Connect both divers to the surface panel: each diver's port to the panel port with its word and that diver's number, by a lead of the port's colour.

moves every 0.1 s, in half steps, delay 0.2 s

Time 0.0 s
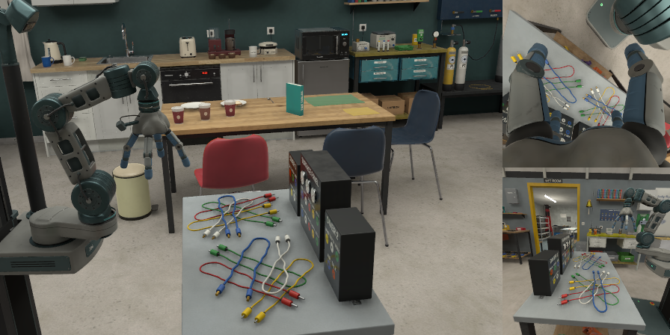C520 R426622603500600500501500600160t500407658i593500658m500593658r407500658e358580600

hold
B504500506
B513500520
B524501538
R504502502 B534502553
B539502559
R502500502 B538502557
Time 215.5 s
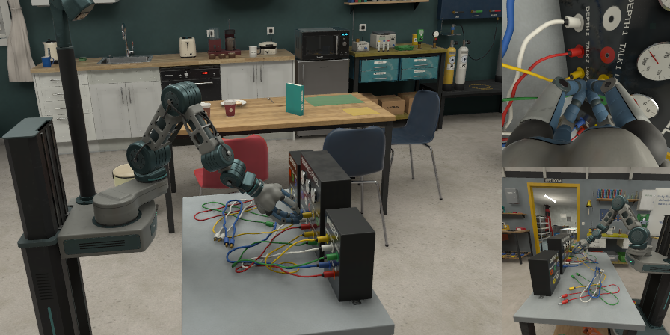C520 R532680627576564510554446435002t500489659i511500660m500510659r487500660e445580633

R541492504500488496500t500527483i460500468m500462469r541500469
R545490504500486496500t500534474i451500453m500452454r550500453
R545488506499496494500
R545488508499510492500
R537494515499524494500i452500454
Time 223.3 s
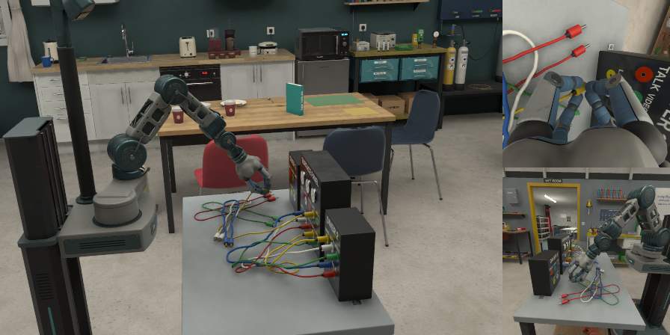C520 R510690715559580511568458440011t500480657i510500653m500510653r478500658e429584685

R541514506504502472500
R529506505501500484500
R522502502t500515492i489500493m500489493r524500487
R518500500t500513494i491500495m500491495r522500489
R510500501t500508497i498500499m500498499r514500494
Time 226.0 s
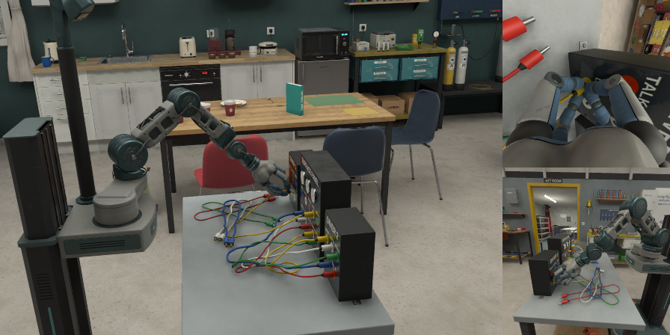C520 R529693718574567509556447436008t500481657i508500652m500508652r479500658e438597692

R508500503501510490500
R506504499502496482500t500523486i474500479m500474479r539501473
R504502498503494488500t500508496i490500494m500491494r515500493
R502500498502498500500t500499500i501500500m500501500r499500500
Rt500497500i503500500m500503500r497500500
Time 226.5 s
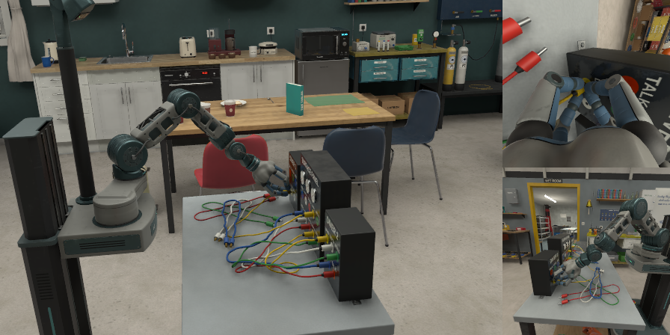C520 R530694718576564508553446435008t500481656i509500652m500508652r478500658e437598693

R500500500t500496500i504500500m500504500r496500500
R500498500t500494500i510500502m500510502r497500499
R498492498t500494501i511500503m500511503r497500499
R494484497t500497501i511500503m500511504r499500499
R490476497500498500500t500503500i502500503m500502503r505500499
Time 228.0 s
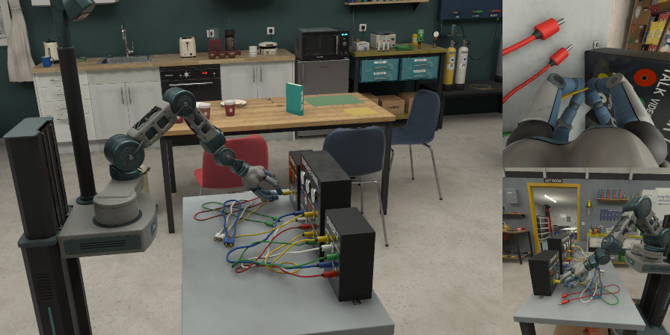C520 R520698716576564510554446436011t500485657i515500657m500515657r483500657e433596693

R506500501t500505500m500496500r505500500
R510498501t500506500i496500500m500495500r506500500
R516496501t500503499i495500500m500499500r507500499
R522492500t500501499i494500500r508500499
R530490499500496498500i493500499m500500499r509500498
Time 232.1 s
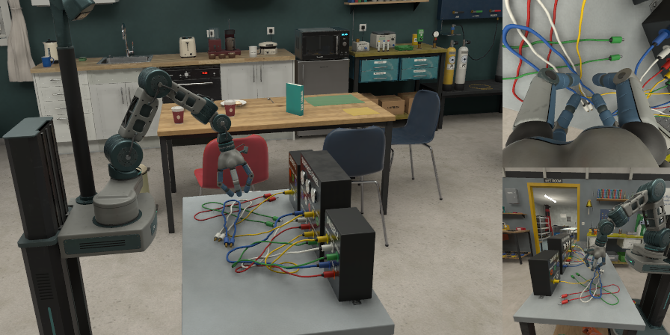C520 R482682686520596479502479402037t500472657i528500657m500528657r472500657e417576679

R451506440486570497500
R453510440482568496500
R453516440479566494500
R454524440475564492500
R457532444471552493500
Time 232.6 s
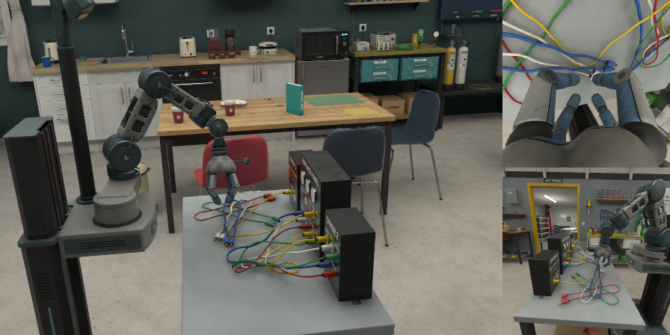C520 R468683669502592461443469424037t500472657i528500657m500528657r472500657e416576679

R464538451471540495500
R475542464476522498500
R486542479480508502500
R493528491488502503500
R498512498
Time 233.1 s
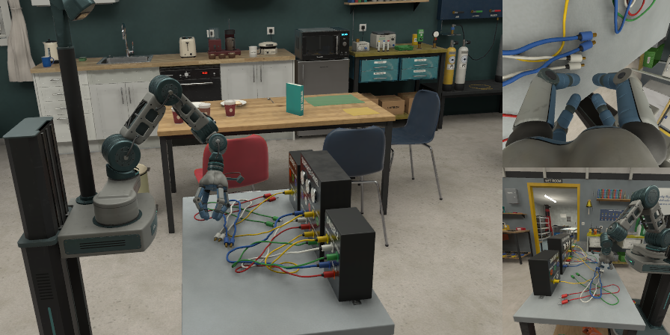C520 R458692656489581443419459458037t500472657i528500657m500528657r472500657e424584684

hold
hold
R503500488504502500500
R506500473510504497500
R507502465518508496500
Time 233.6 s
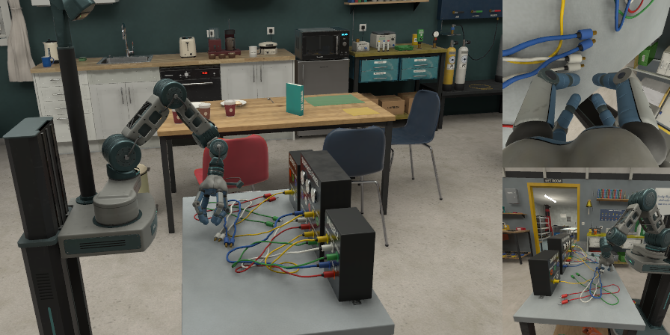C520 R458695655488579440419457460037t500472657i528500657m500528657r472500657e427587686

R505506465522510494500
R505514465520510494500e502490454
R505522467516508497500e505496461
R504526478
R503526490
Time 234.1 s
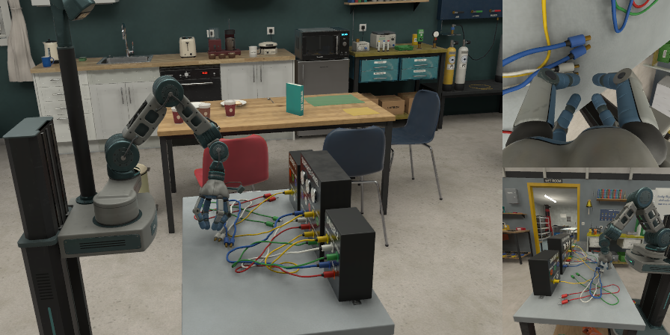C520 R459698647487588454415466460037t500472657i528500657m500528657r472500657e427583676

R502522500502500500500
R502518504
R503516508
R505518516
R506520520t500495502
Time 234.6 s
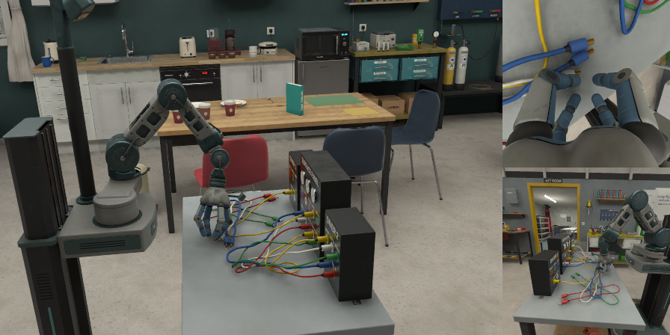C520 R460703645487589457414468460035t500474656i528500657m500528657r472500657e431585673

R508518519t500492504
R505514514t500488505
Rt500500503i494500500m500494500r504500501
R502506504t500509501i488500500m500488500r509500501
R503508508i488500500r509500501
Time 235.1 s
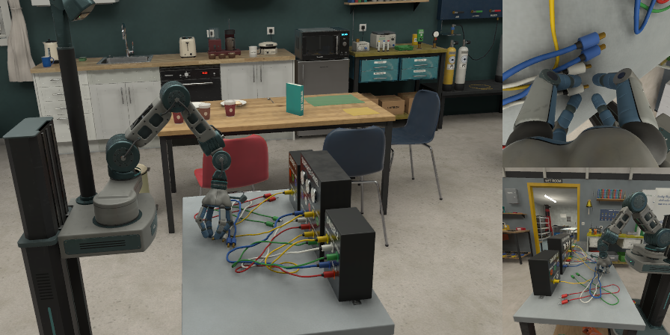C520 R461706649487589457414468460034t500475657i528500657m500528657r474500656e433588676

R501510506t500501499i497500498m500497498r502500499
Rt500505495i493500494m500493494r509500494
R500512504t500510492i487500490m500487490r517500489
R500512504t500512493i485500491m500485491r518500490
Rt500511495i490500494m500490494
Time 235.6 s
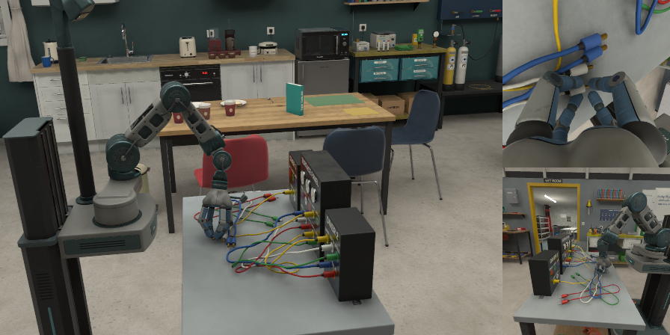C520 R462707650487589457414468461018t500479656i516500654m500516654r478500656e433588676

Ri494500497m500494497
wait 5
R491492509
R477478516498502500500
R454476524498508500500t500508496i497500498m500497498r514500493
R440488529500514500500t500504499i504500502m500504502r507500497
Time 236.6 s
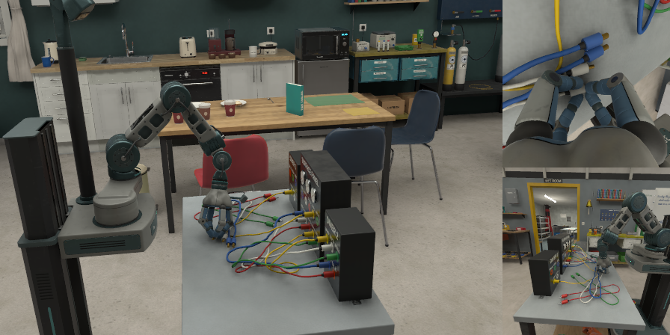C520 R461706651487589457414468460012t500479656i510500651m500510651r479500655e432588676

R448508527t500503499i506500503m500506503r505500498
R467522517500506502500t500503499i503500501m500503501r505500498
R487518507500502502500t500502499i499500499m500499499r502500499
R498506502t500500499r500500499
Rt500497500i500500499m500500499r498500500
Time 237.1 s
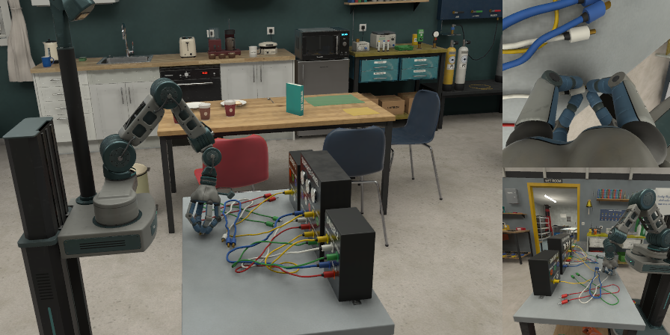C520 R449706657484589458411468467017t500478656i515500653m500514653r478500656e425586679

hold
R500500500t500498500
Rr499500500
hold
hold
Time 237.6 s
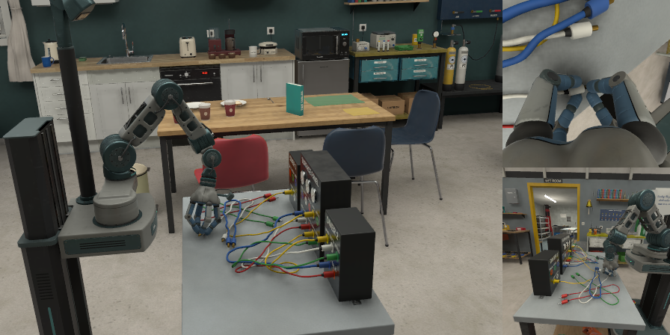C520 R449706657483589458411468467019t500476656i514500652m500514652r476500656e426586679

R500498502
R502496504498500500500t500499500
R502496504492500503500
R502496504482500506500
R503498506471500511500i505500502m500505502
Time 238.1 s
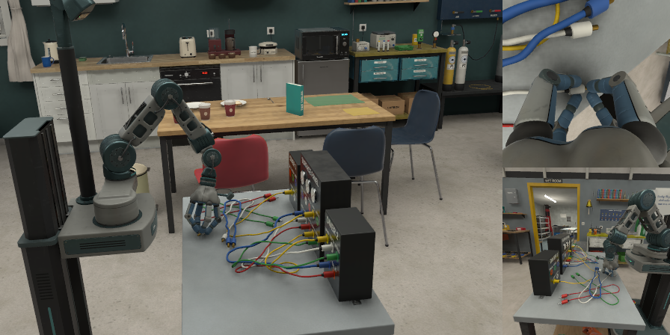C520 R449706657483589458411468467019t500475656i514500652m500514652r475500656e425586680

R503498508463500515500t500499501i509500504m500509504r499500501
R503500510461500515500t500498501i511500504m500511504r498500501
R503500508465500513500i509500504m500509504
R500500504477500508500r498500501
R502500502488500505500i504500502m500504502
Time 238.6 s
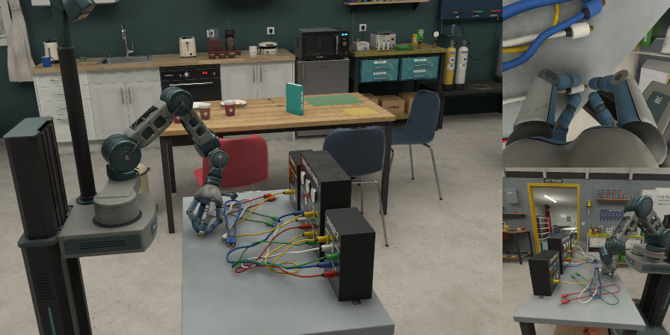C520 R449705658476576439415453476026t500474657i519500654m500519654r474500656e432597693

hold
Rt500499500
hold
hold
R502504502500512500500
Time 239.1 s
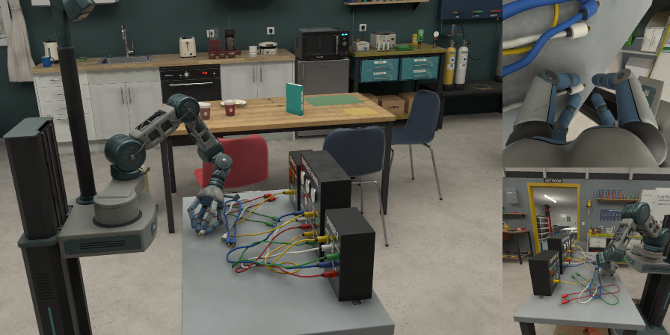C520 R450704659472564429418446484035t500473657i527500657m500527657r473500657e435603698

R504506502500524500500e515518487
R506506501500528500500
R504504504500526500500t500500501e519522486
R502504502500518500500t500499501
Rr498500501
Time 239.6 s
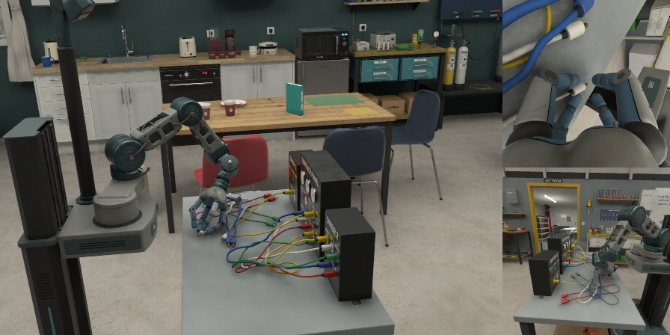C520 R450705660463564433416446495035t500473657i527500657m500527657r473500657e438606696

Rr497500501
Rt500497501
Rr496500501
Rt500496501
R500502500t500503501i494500500m500494500r503500501
R502504502t500510501i488500500m500488500r510500501
R504508502e498516502
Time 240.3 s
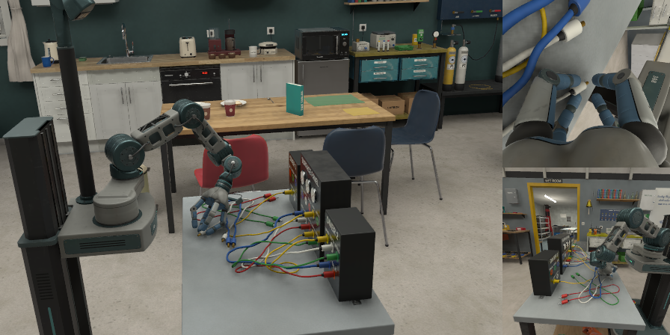C520 R450705660458564436416446502034t500474657i527500658m500527657r474500657e440608695

R502508502t500503498i494500497m500494497r506500497e496518502
R502510500t500507493i490500492m500490492r513500491e492514501
Rt500511491i485500489m500485489r520500487e496514500
R502508502i487500491m500487491r519500489
Rt500510495i492500495m500492495
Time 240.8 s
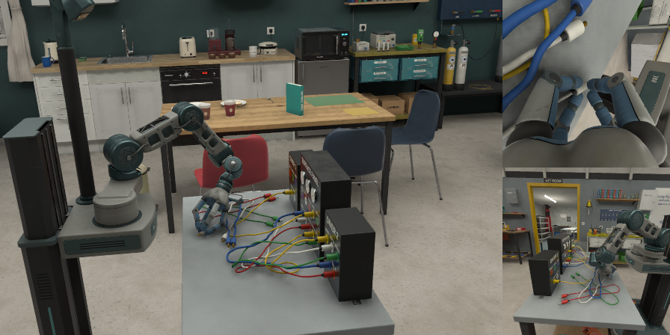C520 R451706660457564436416446502015t500479656i513500653m500513653r479500656e439610695

R502506500m500494496r517500491
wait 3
R502506500500498500500
hold
hold
R502492502502498498500t500511495i492500495m500492495r520500489
R503476506506496497500i491500495m500491495
R501458514510486499500t500510496i494500497m500494497r517500491
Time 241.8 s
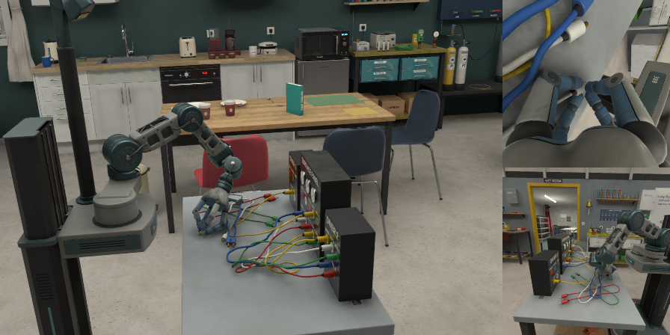C520 R451706660457564436416446501012t500479655i510500651m500510651r479500656e439611695

R502450522512472501500t500505499i501500501m500501501r510500496
R507452530514454503500t500503499i504500502m500504502r507500497
R507458534515442507500
R509464533515432509500t500505498
R511468533515426509500r507499497
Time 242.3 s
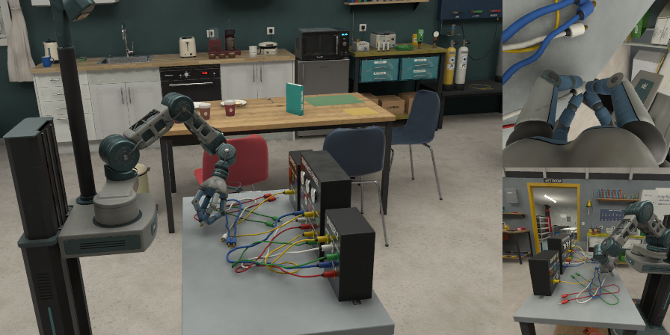C520 R452697665471570435418447479015t500477656i512500652m500512652r479500656e429600695

R513472533515424507500t500507497i497500499m500498499r510499495
R513476533513424507500t500508496i495500497m500495497r512499494
R517478531511424507500t500510495i493500496m500493496r515499492
R519480528511422507500t500511494i492500495m500492495r517499491
R521484528510422505500t500513494i491500495m500491495r519499490e456450462
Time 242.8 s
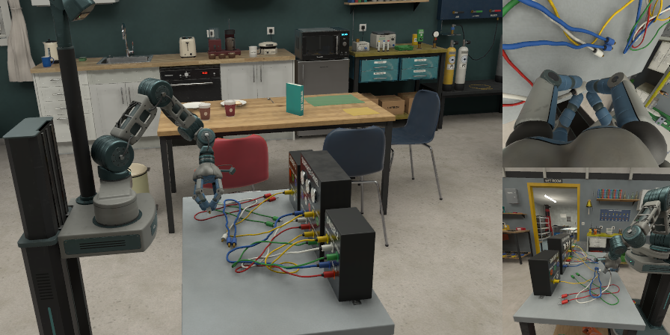C520 R456689673505578437449448432017t500477656i513500653m500513652r479500656e411586694

R523486528508424503500i490500494m500490494r520499489
R529488530508424503500m500491495r520499489
R531488529506422501500i491500495r520499489
R539490531506422499500
R549494534506426497500r520499489e500484458
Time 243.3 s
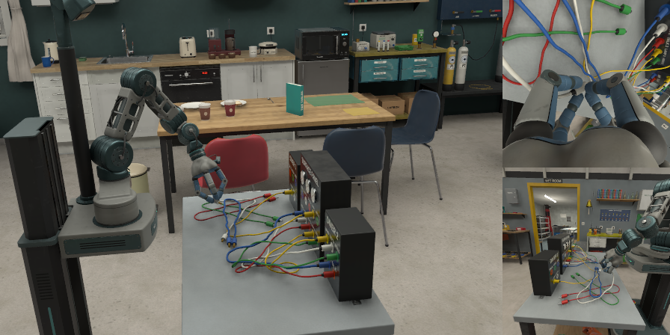C520 R462685682539583460510453412013t500478655i510500651m500510651r480500655e400575685

R568498540505436493500r520499489e524500476
R586504547507448489500r520499489e551508491
R607512547509468485500r520498490e575522509
R618522540511486483500r520498490
R619528534510496481500r520498489
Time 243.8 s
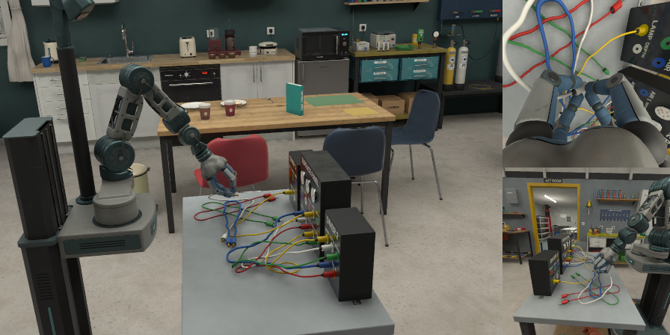C520 R479684694557582499563455436013t500478656i509500651m500510651r480500655e404572677

R619532526508498479500r519498489
R612532518508500479500r519498489
R597530511506500481500r519498489
R575524507505500484500r519498490
R555518505503500488500r519498490
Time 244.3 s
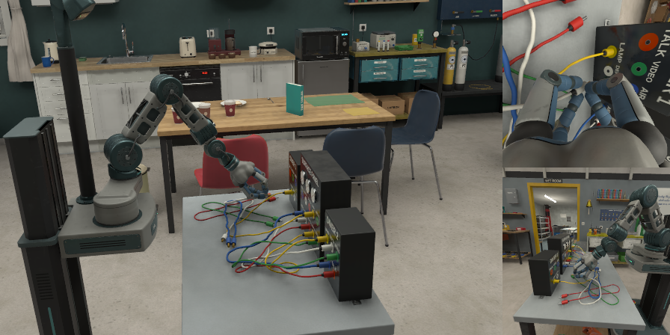C520 R510690702570571508559449437013t500478656i509500651m500510651r480500655e427584683

R538510503r519498490
R526504502502500498500t500510496i495500497m500494497r516498492
R516500501t500505498i502500501m500501501r508497496
R508500501t500504499i504500502m500504502r506497497
Rr506497497
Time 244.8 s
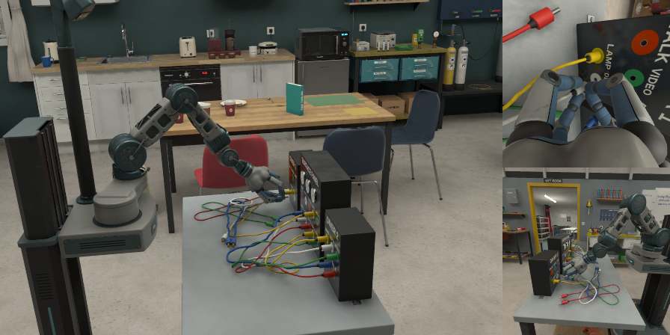C520 R524694704576564510554446436013t500478656i510500651m500510651r480500655e437592685

Rm500502501r506497497
Rr506497497
Rr506497497
Rr507497497
Rr507497498
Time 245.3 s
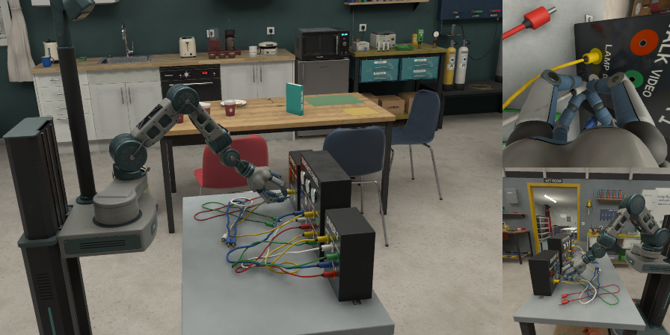C520 R525694704576564510554446436018t500477657i513500653m500514653r479500656e438592685

R502500500t501507497i498500499m500497499r509497496
R512498499499504506500t501511494i492500495m500491495r516497492
R522498500499506512500t501512495i491500495m500491495r517497492
R522498500499504510500t501514494i489500494m500489494r520497490
R516500501t501512495i492500496m500493496r517496491
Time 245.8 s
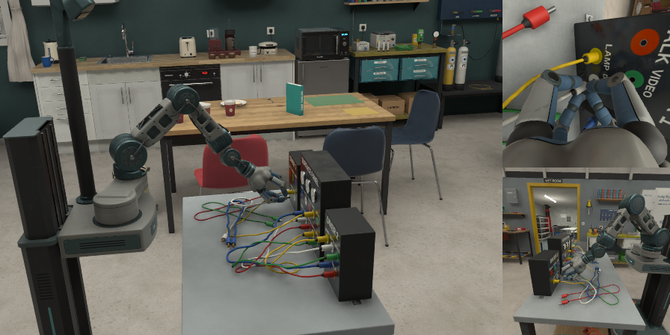C520 R526694704575566509555446436015t500477656i512500652m500512652r479500656e438592685

R512498501500500502500r517496491
R510498501500500504500t501512494r517496491
R510498501m500493496r517496491
R510498501498500504500t501513494r517496491
R508498501t501514494i491500495m500491495r519496490
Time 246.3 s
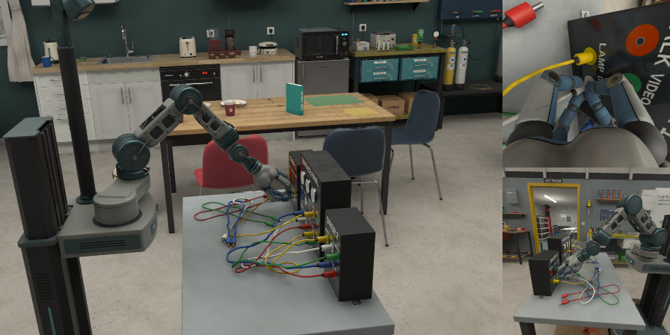C520 R530694704571570507556449435013t500478656i510500651m500510651r480500656e441592684

R506498501500500502500t501517492i487500492m500487492r524496487
Rt501520490i483500489m500483489r528496484
Rt501522488i480500486m500479486r531496480
R504500500t501527483i473500479m500473479r538497472
R508498499500494504500t501529481i471500476m500471476r540497469
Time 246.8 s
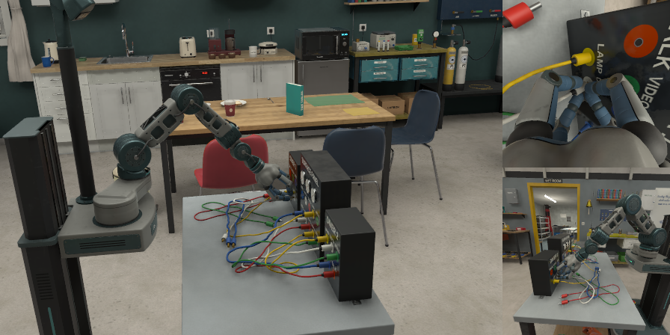C520 R531694704569572507558451435012t500478656i509500651m500509651r480500656e442592684

R512496499499492510500t501529481m500471475r540497468
R514496501499504506500t501528482r540497469
R513498507500516498500t501528482r540497469
R508500505503510488500t501528482r540496469
R506504499503496484500t501522488i478500483m500477483r532497479
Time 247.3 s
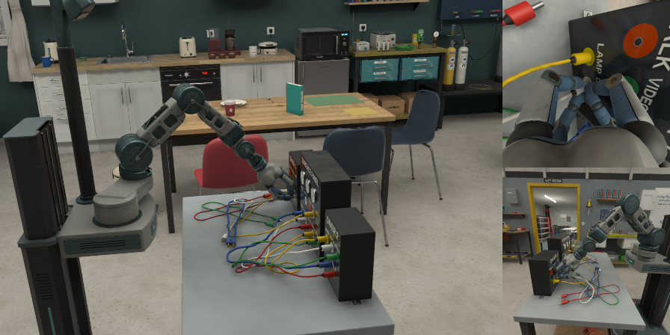C520 R532693704565575507561453436010t500479655i508500651m500509651r481500655e443592683

R504502498t500508496i492500495m500492495r512499494
R500500500500498500500t500499500i501500500m500501500r499500500
Rt500497500i503500500m500503500r497500500
hold
R498498498
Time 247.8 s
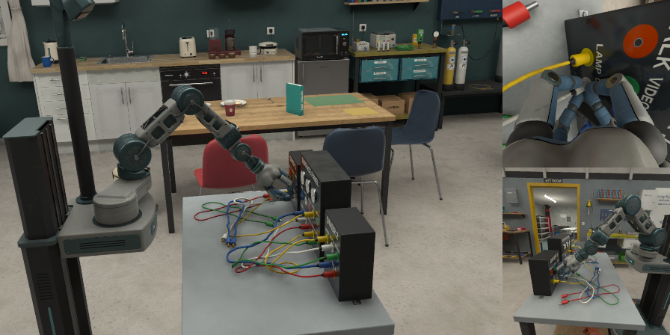C520 R532694704570571507557450435012t500478656i509500651m500509651r480500656e442593684

R496494498
R494484499500498498500
R490476499502498496500t500496502i507500506m500507506r496500502
R476480498501498494500
R461490495501496490500m500505505
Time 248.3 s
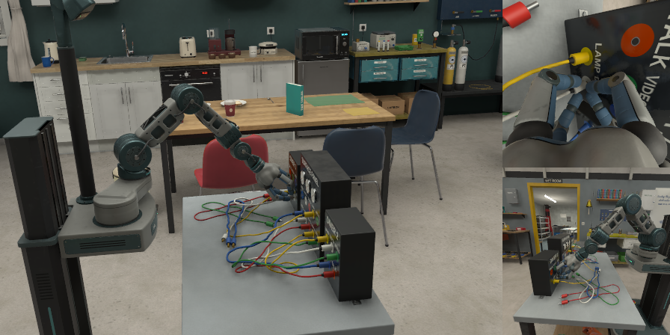C520 R531692704570571507557450435018t500475656i512500651m500512651r477500656e441591684

R455506496501496488500i500500502m500499502
R459522494501498490500i497500501m500497501
R473536494501498494500m500496500
R488540497i496500500m500495500e507530507
R498534500500500500500i495500500m500495500e511528509
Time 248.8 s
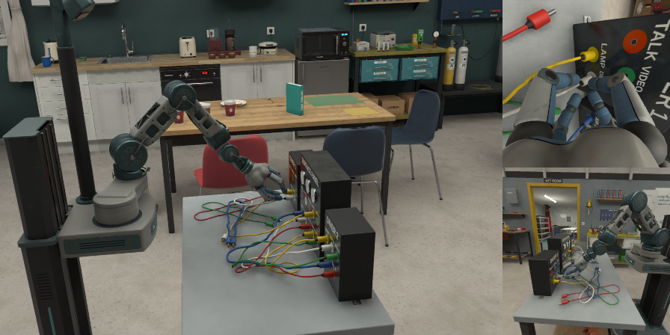C520 R522691703575565510555446436027t500471658i517500657m500517657r473500658e436589684

R504522502i495500500m500495500e513518507
R508512501i495500500m500495500e510510503
R508506501i495500500m500495500
R508504501i494500500m500501500
R512504503i493500499m500501500
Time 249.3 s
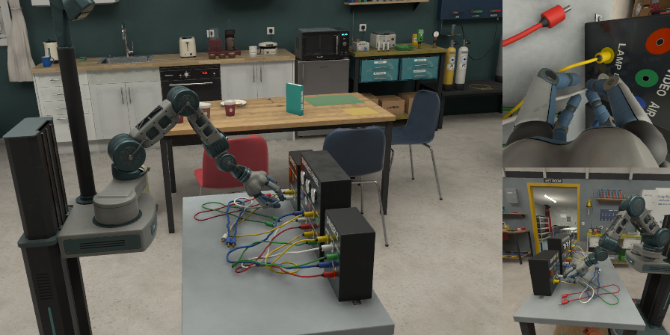C520 R521698703576564510554446436021t500471658i512500658m500511657r473500658e438594686

R518502502i492500499
R522498502t500506497i489500493m500490495r510500496
R526496498500496500500t500519491i474500480m500470481r528500485
R534494497500492498500t500504500i499500499m500498499r504500500
R539494493500488498500t500499503i501500501r495500502
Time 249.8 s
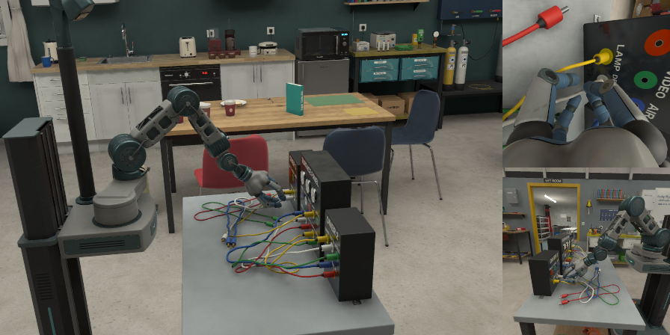C520 R523698703576565510555446436022t500472657i506500658m500513658r474500657e439594686

R546492494502486498500t500495505i502500501
R546488496502496496500t500501502m500501501
R546486500502512496500t500504500m500502501
R545488506501526494500t500505500i502500502m500503502
R541492507501532494500t500505500
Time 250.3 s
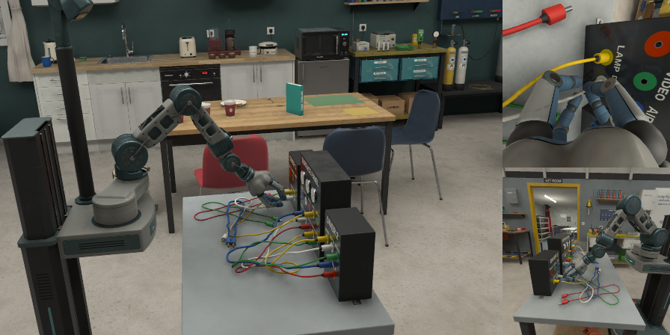C520 R524697703573566516561447441013t500478658i507500656m500511656r475500657e442592681

R534500501499518494500t500505500i502500501m500505502
R536502495499500494500t500505500
R531502491502488496500t500506499
R527500492502488498500t500506500i503500502m500506504
R528498494500492498500t500506499i504500502m500506503
